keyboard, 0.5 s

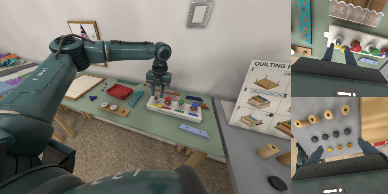R 544 264 14, 0 100 0, 94 0 -35, 110. L 62 312 401, 0 100 0, 94 0 -35, 34. Base. Head 21 40. Camera 405, 0 64 77, 100 0 0

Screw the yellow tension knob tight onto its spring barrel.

L> d15 f21 s30
